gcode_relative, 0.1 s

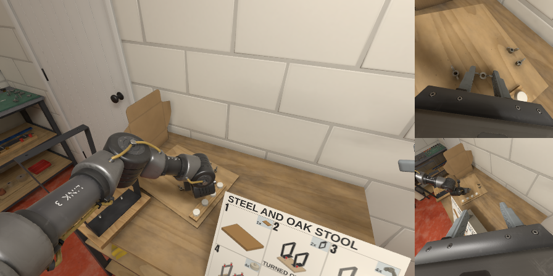R 482 -319 471, 58 58 -57, 71 -70 0, 70. L 703 172 56, 67 29 -68, 40 -92 0, 38. Base. Camera 136 15 727, 78 14 -60, 18 -98 0

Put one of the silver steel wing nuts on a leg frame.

T2 G91 G1 X-0.5 Y-0.4 Z23.0 A0.0 B0.0 C0.0 S0.0
